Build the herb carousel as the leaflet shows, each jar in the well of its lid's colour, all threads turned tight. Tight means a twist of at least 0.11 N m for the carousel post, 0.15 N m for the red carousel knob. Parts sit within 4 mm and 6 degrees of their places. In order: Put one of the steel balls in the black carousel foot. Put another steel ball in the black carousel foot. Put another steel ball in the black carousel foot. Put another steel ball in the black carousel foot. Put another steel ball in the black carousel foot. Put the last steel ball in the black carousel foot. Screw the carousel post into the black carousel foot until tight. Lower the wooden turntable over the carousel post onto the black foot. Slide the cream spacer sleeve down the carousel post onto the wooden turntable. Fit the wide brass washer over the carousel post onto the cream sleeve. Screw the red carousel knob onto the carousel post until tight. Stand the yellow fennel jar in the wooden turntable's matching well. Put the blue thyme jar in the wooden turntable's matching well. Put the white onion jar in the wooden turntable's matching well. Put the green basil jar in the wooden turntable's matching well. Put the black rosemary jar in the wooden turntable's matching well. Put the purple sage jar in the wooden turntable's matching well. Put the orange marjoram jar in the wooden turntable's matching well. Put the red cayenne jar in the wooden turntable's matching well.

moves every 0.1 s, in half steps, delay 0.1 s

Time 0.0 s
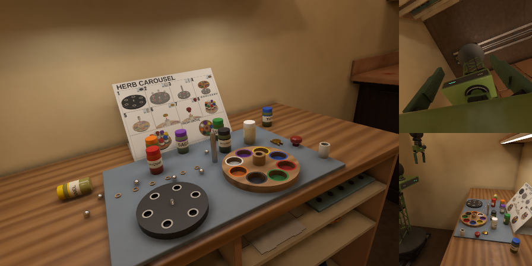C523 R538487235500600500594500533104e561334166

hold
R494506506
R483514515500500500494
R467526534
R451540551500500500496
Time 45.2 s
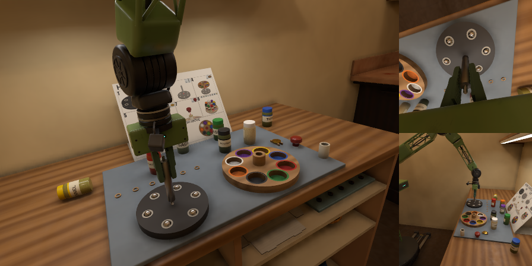C523 R474569349500600500410500457017e519416293

R500510500
R500508500
R500500500
hold
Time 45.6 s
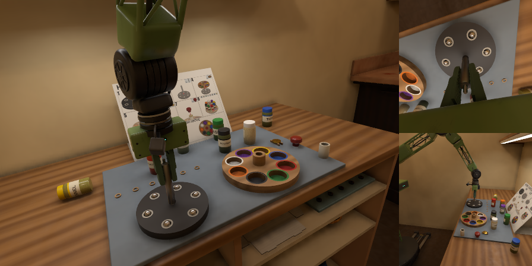C523 R474571349500600500410500457017e519417294

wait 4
R498498501500506500500
R499500503501534502500
R499500503501564502500
R499500503503580501500
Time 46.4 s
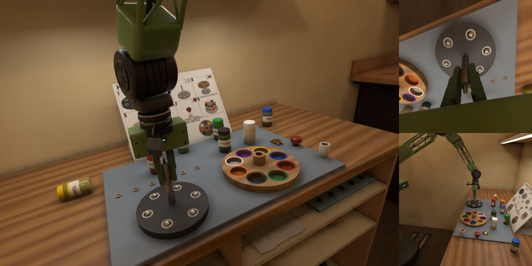C523 R474571349500600499406500467017e519416294

R499500503503582501500
R499500503503582501500
R499500503503582501500
R499500503503582501500
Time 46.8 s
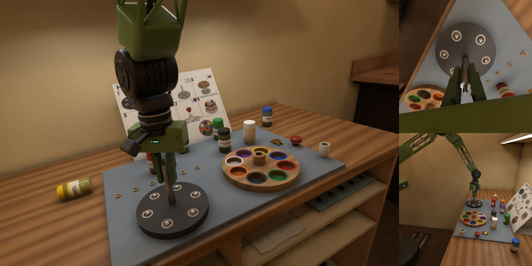C523 R474571349500600500403500526017e519416294

R501500502502582499500
R501500502502584499500
R501500502502584499500
R501500502502582499500
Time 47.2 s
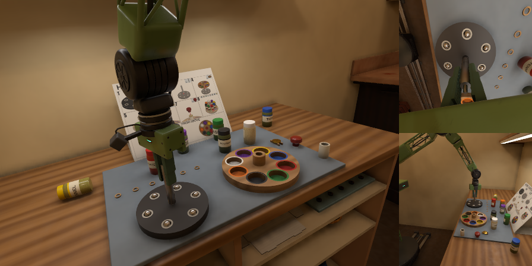C523 R474571349500600500436500577017e519416294

R501500502502582499500
R501500502502582499500
R501500502502582499500
R500500500501582497500
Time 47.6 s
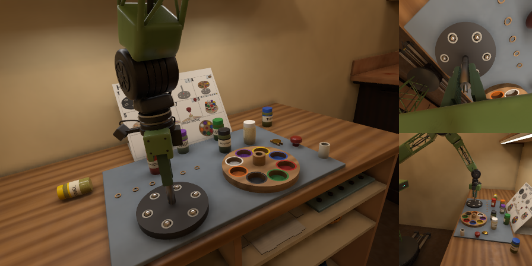C523 R474571349500600500492500600017e519416294

R500500500501582497500
R500500500499582498500
R500500500499582498500
R500500500499582498500
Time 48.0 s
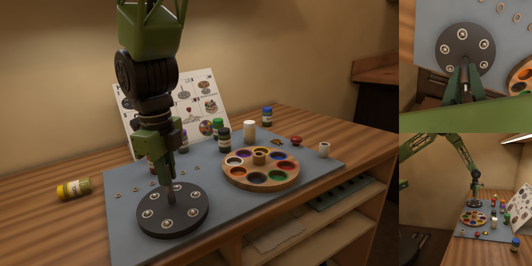C523 R474571349500600500551500586017e519416293

R500500500499582498500
R500500500499582498500
R500500500499582498500
R500500500499580498500
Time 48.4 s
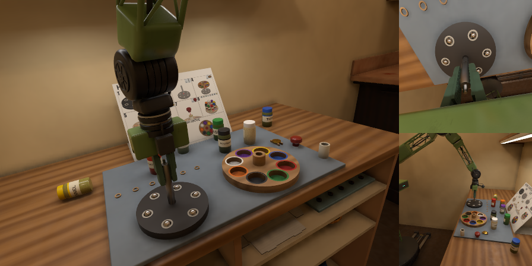C523 R474571349500600500592500540017e519416293

R500500500497580499500
R500500500498582501500
R500500500498582501500
R498500501498582501500
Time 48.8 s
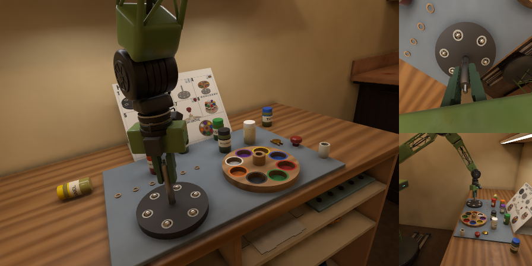C523 R474571349500600500598500480017e519416293

R497500499498582501500
R497500499498582501500
R498500501498582501500
R498500501498582501500
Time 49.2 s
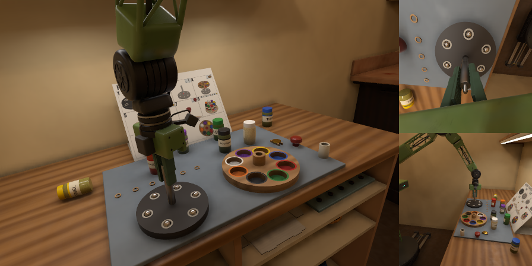C523 R474571349500600500569500427017e519416293

R498500501498582501500
R498500501499580503500
R498500501499580503500
R498500501499582503500
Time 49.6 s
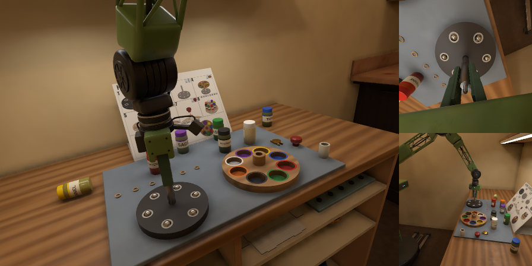C523 R474571349500600500515500401017e519416293

R498500501501582502500
R498500501501582502500
R498500501501572502500
R498500501501542502500
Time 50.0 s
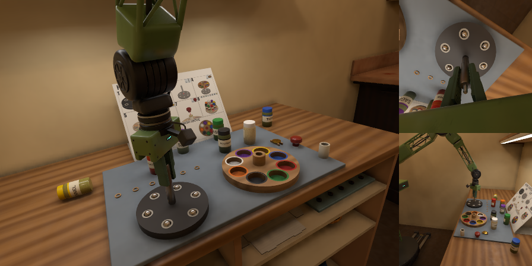C523 R474571349500600500455500411017e519417294

R498500501501512502510
R498500501501500502508
hold
hold
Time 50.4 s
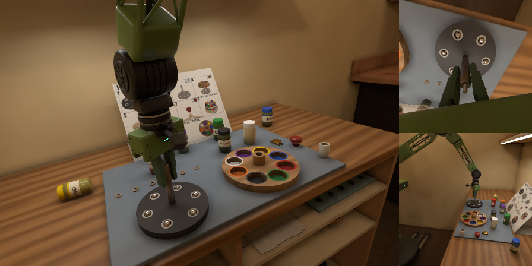C523 R474571349500600500439500421025e519417294

R500500500500490500500
R500500500500460500500
R500500500500432500500
R502500499500420500500
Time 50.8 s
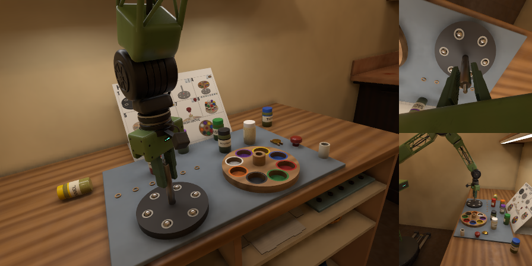C523 R474571349500600500450500413025e519416294

R502500499500418500500
R500500500500418500500
R500500500500418500500
R500500500500418500500
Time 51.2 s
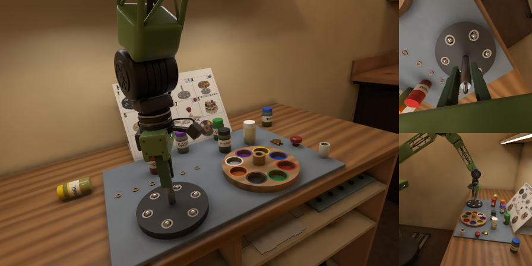C523 R474571349500600500509500400025e519416294

R500500500500418500500
R500500500500418500500
R500500500500418500500
R500500500500418500500
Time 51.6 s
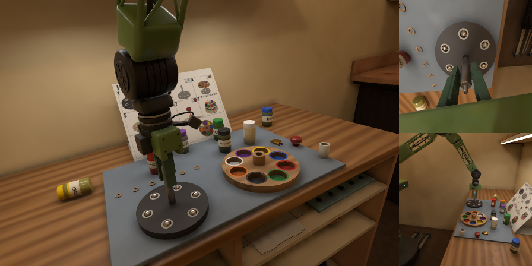C523 R474571349500600500565500424025e519416294

R500500500500420500500
R500500500499420498500
R500500500499418498500
R500500500500418500500
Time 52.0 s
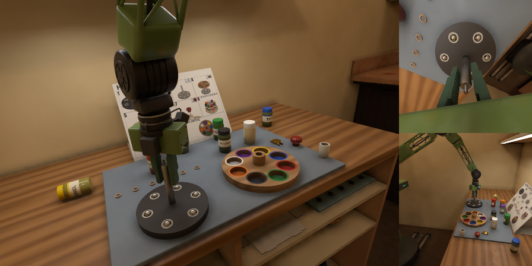C523 R474571349500600500597500475025e519417294

R500500500500418500500
R500500500500418500500
R500500500500418500500
R500500500500418500500
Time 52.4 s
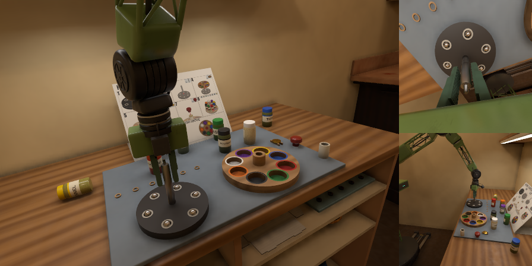C523 R474571349501600500593499536025e519417293

R500500500500420500500
R500500500500420500500
R500500500500418500500
R500500500500418500500
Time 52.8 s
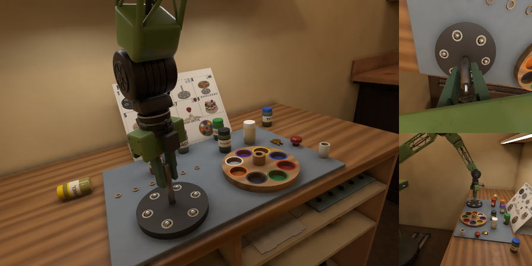C523 R474571349500600500556499583025e519416293

R500500500500418500500
R500500500500418500500
R500500500500418500500
R500500500500418500500
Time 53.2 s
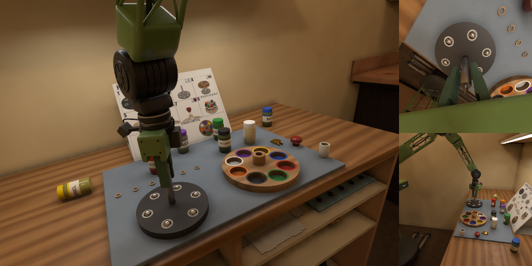C523 R474571349500600501490499599025e519416293

R500500500500420500500
R500500500500420500500
R500500500500418500500
R500500500500418500500
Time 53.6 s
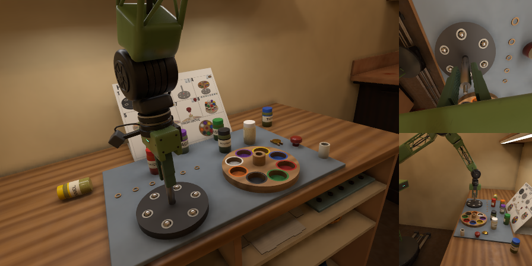C523 R474571349500600500441500581025e519416293

R500500500500418500500
R500500500500418500500
R500500500500418500500
R500500500500418500500
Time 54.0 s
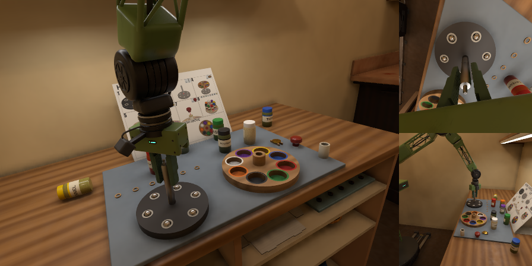C523 R474571349500600500405500531025e519416294

R500500500500420500500
R500500500500420500500
R500500500500434500500
R500500500500466500500
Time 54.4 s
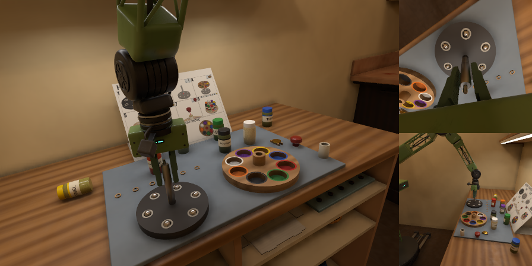C523 R474571349500600500404500471025e519416294

R500500500500490500475
hold
hold
hold
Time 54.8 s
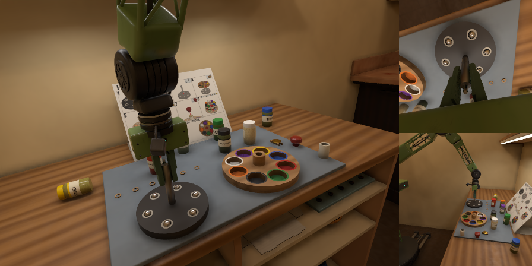C523 R474571349500600500410500457018e519416294

hold
hold
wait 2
R500500500500534500500
R500500500500568500500
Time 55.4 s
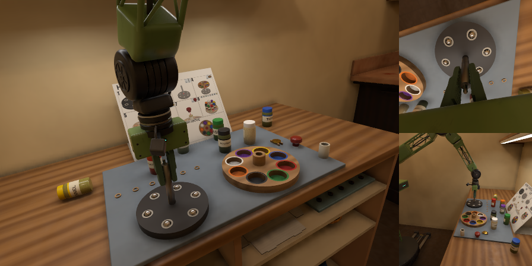C523 R474571349500600500410500457017e519416294

R500500500500582500500
R500500500500582500500
R500500500500582500500
R500500500500582500500
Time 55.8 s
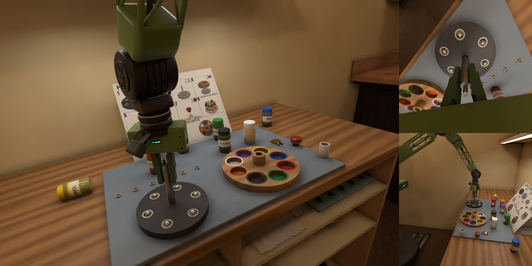C523 R474571349500600500401500511017e519416294

R500500500500580500500
R500500500500580500500
R500500500500582500500
R500500500500582500500
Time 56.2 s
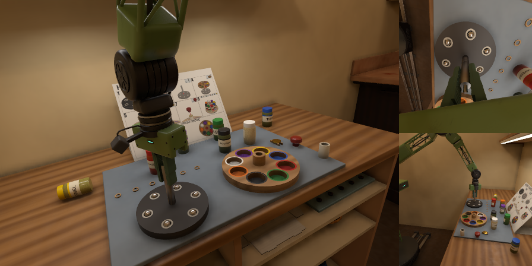C523 R474571349500600500430500572017e519416294

R500500500500582500500
R500500500500582500500
R500500500500582500500
R498500501500582500500
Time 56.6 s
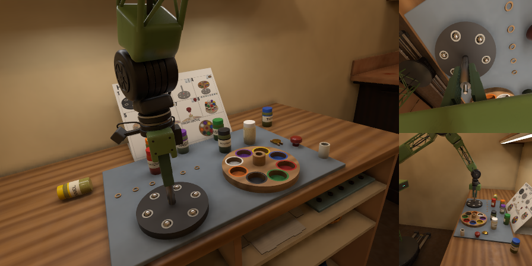C523 R474571349500600500477500597017e519416294

R498500501500582500500
R500500500500582500500
R500500500500582500500
R500500500500582500500
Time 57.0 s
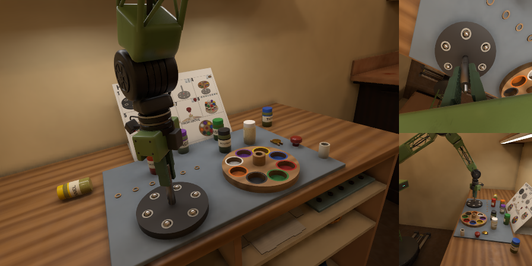C523 R474571349500600500538500593017e519416294

R498500501500582500500
R498500501500580500500
R500500500500580500500
R500500500500582500500
